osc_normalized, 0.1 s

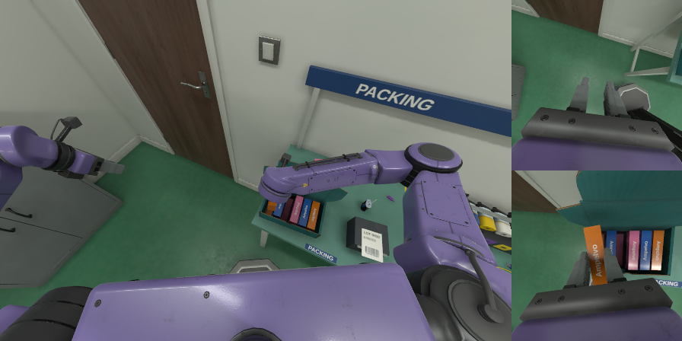R 399 -92 186, 40 -11 -91, -26 -97 1, 29. L 446 417 303, 39 -17 -91, -42 -91 0, 30. Base. Camera 120 -4 742, 54 -3 -84, -6 -100 0

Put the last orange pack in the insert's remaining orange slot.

[0.019, -0.009, -0.063, -0.004, 0.004, -0.047, 0.46, 0.000, 0.000, 0.000, 0.000, 0.000, 0.000, 0.37, 0.000, 0.000, 0.000]
